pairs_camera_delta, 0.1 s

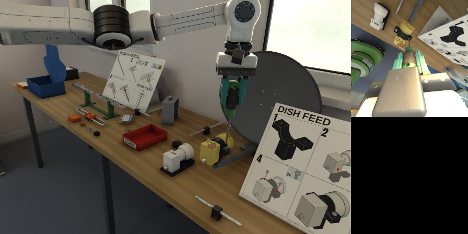R 153 -47 705, -3 92 40, 100 3 0, 33. Base. Camera 526, 2 -92 -39

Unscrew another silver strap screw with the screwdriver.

position x=+1 y=+2 z=+1 rotation rx=+0.7 ry=-28.5 rz=-12.2 grip=-33 | base forward=+0 left=+0 turn_left=+0.0
